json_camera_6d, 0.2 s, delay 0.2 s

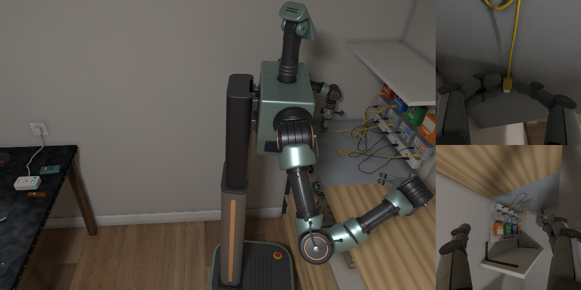R 642 137 1162, 38 2 93, -89 -27 37, 126, tips 0 -75 146, 12 74 147, -12 74 147. L 602 -92 1908, -2 79 61, -25 59 -77, 21, tips 0 20 129, 12 -19 130, -12 -19 130. Base. Camera 1096, 0 -80 -60
{"right": {"position": [0.642, 0.137, 1.162], "rotation": [-0.261, 0.962, 0.083, -0.889, -0.273, 0.368], "gripper": 0.126, "thumb": [0.000, -0.075, 0.146], "index": [0.012, 0.074, 0.147], "middle": [-0.012, 0.074, 0.147]}, "left": {"position": [0.602, -0.092, 1.908], "rotation": [0.969, 0.168, -0.180, -0.245, 0.590, -0.769], "gripper": 0.021, "thumb": [0.000, 0.020, 0.129], "index": [0.012, -0.019, 0.130], "middle": [-0.012, -0.019, 0.130]}, "base": [0.000, 0.000, 0.000]}

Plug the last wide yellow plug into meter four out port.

{"right": {"position": [0.642, 0.137, 1.162], "rotation": [-0.261, 0.962, 0.084, -0.889, -0.273, 0.368], "gripper": 0.126, "thumb": [0.000, -0.075, 0.146], "index": [0.012, 0.074, 0.147], "middle": [-0.012, 0.074, 0.147]}, "left": {"position": [0.603, -0.077, 1.918], "rotation": [0.960, 0.167, -0.223, -0.279, 0.582, -0.764], "gripper": 0.021, "thumb": [0.000, 0.020, 0.130], "index": [0.012, -0.019, 0.130], "middle": [-0.012, -0.019, 0.130]}, "base": [0.000, 0.000, 0.000]}
